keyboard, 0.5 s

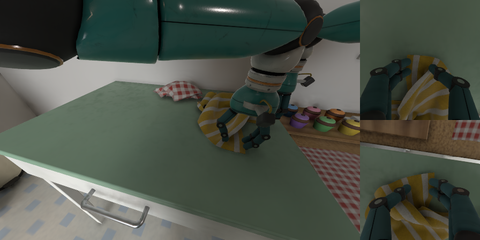R 310 230 370, 0 100 3, -6 3 -100, 36, tips 0 -27 145, 12 26 147, -12 26 147. L 152 230 234, -4 100 3, -96 -5 27, 36, tips 0 27 146, 12 -26 147, -12 -26 147. Base. Head 0 36. Camera 1061, 0 58 81, 100 0 0

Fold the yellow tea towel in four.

R> d1 f12 w1 L> a1 f12
